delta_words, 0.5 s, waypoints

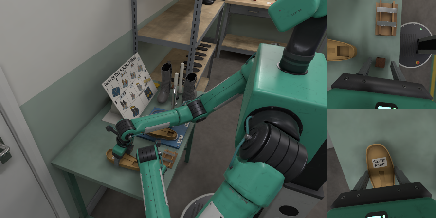R -165 874 699, -17 98 7, 40 0 92, 72. L 1 864 597, 14 95 26, 88 0 -48, 56. Base. Camera 906, 3 63 78, 100 -4 0

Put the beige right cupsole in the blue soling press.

R right 152 up 48 away 61 close 4 L right 0 B500500500
